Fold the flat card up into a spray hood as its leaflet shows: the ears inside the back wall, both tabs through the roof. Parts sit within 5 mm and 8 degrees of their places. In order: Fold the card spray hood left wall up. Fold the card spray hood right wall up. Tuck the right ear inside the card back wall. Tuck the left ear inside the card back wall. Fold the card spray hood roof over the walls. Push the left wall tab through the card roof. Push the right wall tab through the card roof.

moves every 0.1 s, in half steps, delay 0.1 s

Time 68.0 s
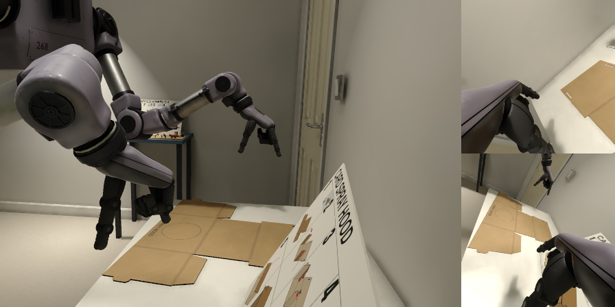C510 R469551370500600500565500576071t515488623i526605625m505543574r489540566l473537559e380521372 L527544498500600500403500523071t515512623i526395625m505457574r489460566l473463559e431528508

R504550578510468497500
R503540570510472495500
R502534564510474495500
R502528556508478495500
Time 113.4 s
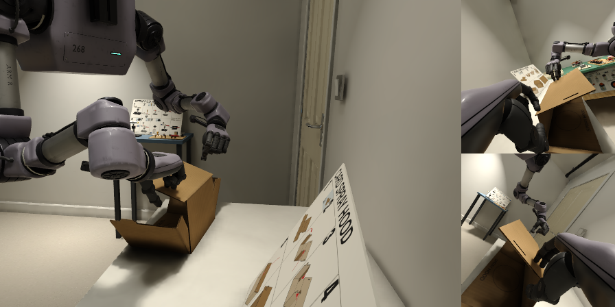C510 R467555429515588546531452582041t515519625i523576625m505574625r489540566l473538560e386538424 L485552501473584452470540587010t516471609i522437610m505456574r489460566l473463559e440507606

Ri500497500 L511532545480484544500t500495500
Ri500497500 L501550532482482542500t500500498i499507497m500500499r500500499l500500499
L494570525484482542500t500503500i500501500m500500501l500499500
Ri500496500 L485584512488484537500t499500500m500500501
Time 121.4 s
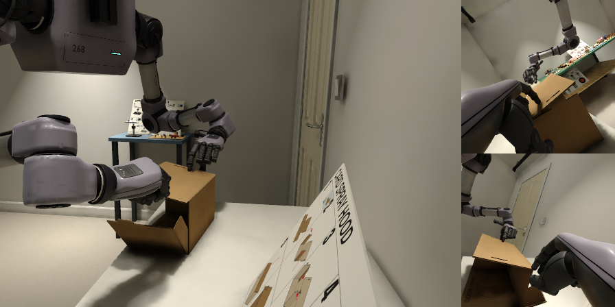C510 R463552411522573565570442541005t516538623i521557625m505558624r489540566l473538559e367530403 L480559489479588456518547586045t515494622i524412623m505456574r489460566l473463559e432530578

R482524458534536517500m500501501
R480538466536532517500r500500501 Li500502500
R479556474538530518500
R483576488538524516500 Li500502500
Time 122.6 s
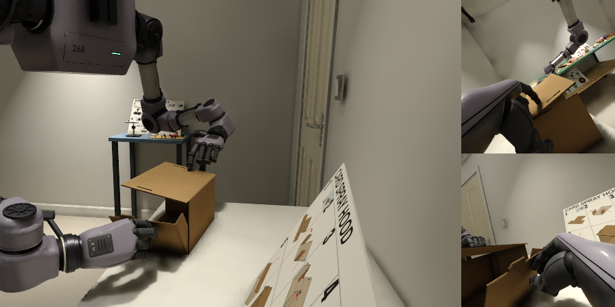C510 R459573413537542583588455484009t515535624i521558626m505559625r489540566l473538559e357532412 L480559489479588457518547586045t515494622i524412623m505456574r489460566l473463559e432530578

R508482539
R510488541
R510492539
R507494525
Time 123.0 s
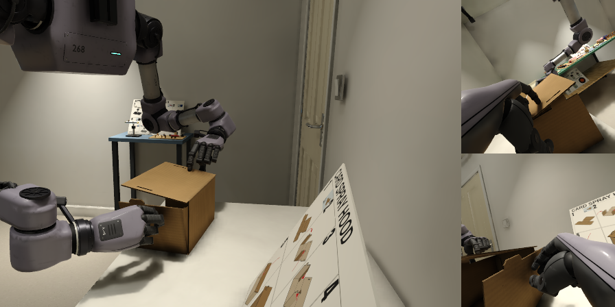C510 R461570422537542583588455484009t515535624i521558626m505559625r489540566l473538559e355533417 L480559489479588457518547586045t515494622i524413623m505456574r489460566l473463559e432530578

Li500503501
Ri500501499
hold
R500500502
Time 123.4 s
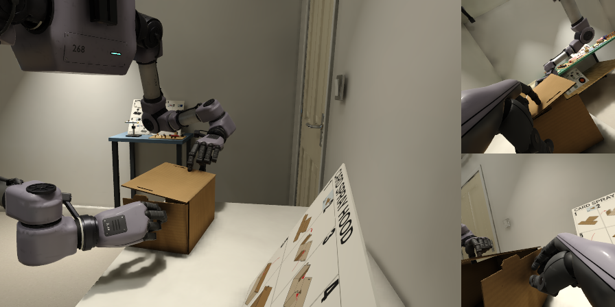C510 R461569424537542583588454484009t515535624i521558625m505559625r489540566l473538559e355534420 L480559489479588457518547586044t515494622i524413623m505456574r489460566l473463559e432530578

R501500508i500500501 Li500502500
R501498512
R501498510 L498506500
L498510500
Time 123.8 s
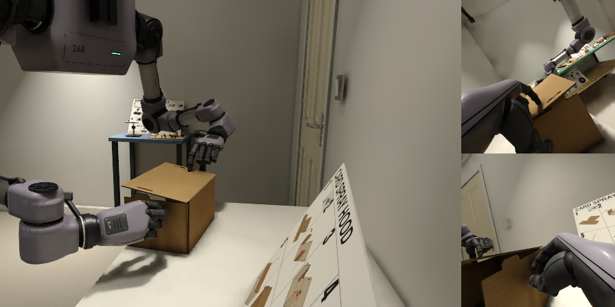C510 R461569425537541583588455484009t515535624i521559626m505559625r489540566l473538559e355534421 L480559489479588457518547586044t515494622i524413623m505456574r489460566l473463559e432530578

L496512500i500501499
L496510502
R500500502 L496510500
R501500506
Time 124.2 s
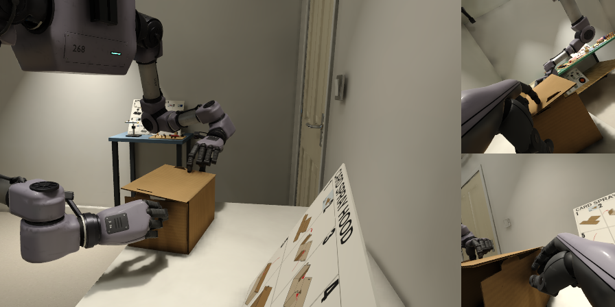C510 R462569425537542583588454484008t515535624i521558625m505559625r489540566l473538559e355534422 L480560489479587456518548586045t515494622i524411622m505456574r489460566l473463559e432530578

R501500508 Li500503501
R501500508i500501500
R501500510 Li500503501
R501500512
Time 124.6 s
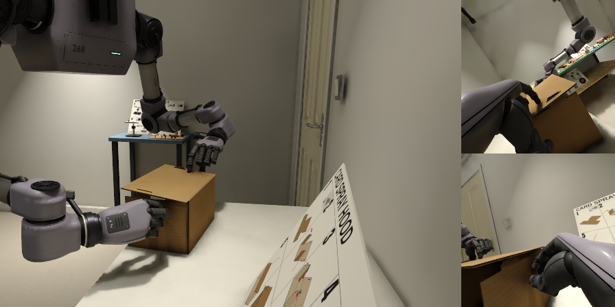C510 R462569426537542583588454484008t515535624i521557625m505559625r489540566l473538559e355535422 L479560489479587456518548586045t515494622i524412622m505456574r489460566l473463559e432530578

R501500512i500502501 Li500504501
R499500510
R499500508i500503501
Li500502501
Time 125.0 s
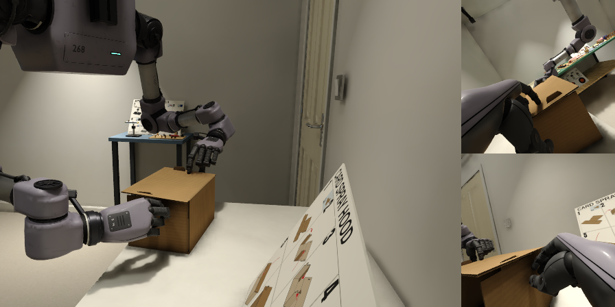C510 R462569428537542583588454484008t515535624i521558625m505559625r489540566l473538559e355535424 L479561489479587456518548586044t515494622i524414623m505456574r489460566l473463559e431530578

hold
hold
R500500498 L498504500
R497500490 L498506500i500499500
R491498473 L498508500
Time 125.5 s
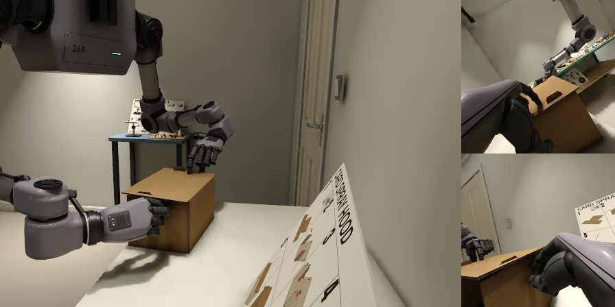C510 R462568427537541583588454484009t515535624i521559626m505559625r489540566l473538559e355535424 L479561489479588456518547586044t515494622i524414624m505456574r489460566l473463559e431530578

R485494455i500499500 L498508500
R481486448 L498508498
R477482452
R483488472 L496506500i500501500
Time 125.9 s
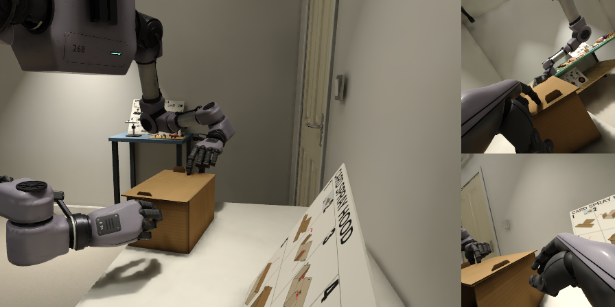C510 R459567419537542583588454484009t515535624i521559626m505559625r489540566l473538559e353532416 L479562489479587456518547586045t515494622i524412623m505456574r489460566l473463559e431530577

R493496489
hold
Li500503500
R498498498t500498500i500502500m500502500 L500498500t500502502i500502502
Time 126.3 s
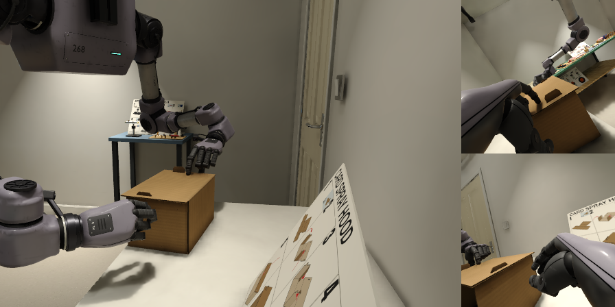C510 R457565416537542583588454484009t515535624i521559626m505559625r489540566l473538559e351530412 L479562489479587456518547586046t515494622i524411623m505456574r489460566l473463559e430530577

R489490489t500495500i501505500m500505500 L503476510t500505503i500498503
R480480476t500492500i501509500m500508500 L510454521t500509502i501493503
R475474470t500490500i501510500m500510500 L520450538t500509501i501491501
R475474470t500489500i501511500m500511500 L531462551
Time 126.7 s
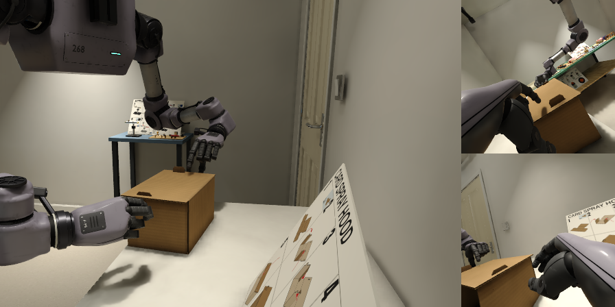C510 R454563413537542583588455484022t515529624i522566626m505565625r489540566l473538559e349528409 L480556492479588457518547587056t515502624i525405626m505456574r489460566l473463559e434527583

R475474470t500489500i501511500m500511500 L536470559
R475474470t500491500i501509500m500509500 L536476561
R475472470 L534478561
R477474472 L534480559
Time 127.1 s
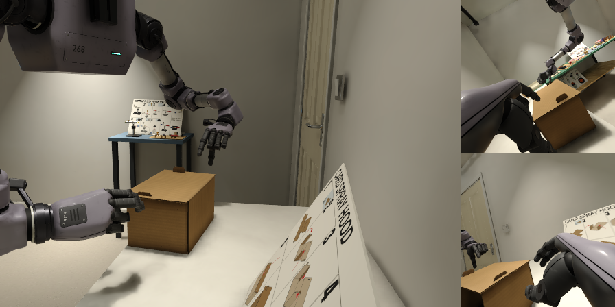C510 R449557407537542583588455484047t515516624i523579626m505578625r489540566l473538559e343521400 L487550504479588457518547587062t515506625i525402626m505456574r489460566l473463559e450508603

R486484481 L524488536
L509496513
hold
hold
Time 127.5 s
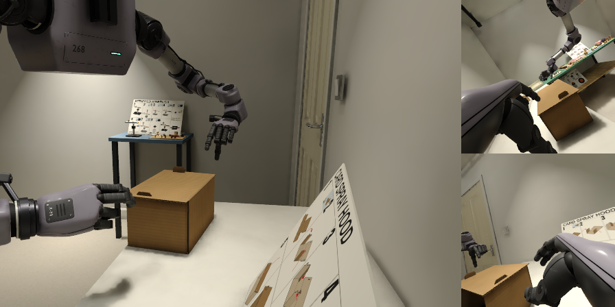C510 R446554403537542583588455484050t515515624i523580626m505580625r489540566l473538559e340516394 L491548511479588457518547587062t515506625i525402626m505456574r489460566l473463559e460491610

L500500500
hold
hold
hold
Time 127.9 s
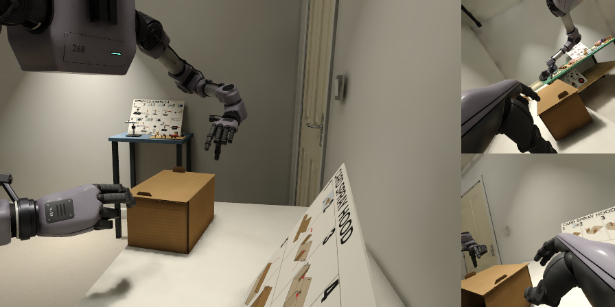C510 R447554403537542583588454484050t515515624i523580626m505580625r489540566l473538559e340516395 L491548511479588457518547587062t515506625i525402626m505456574r489460566l473463559e460491610

hold
hold
hold
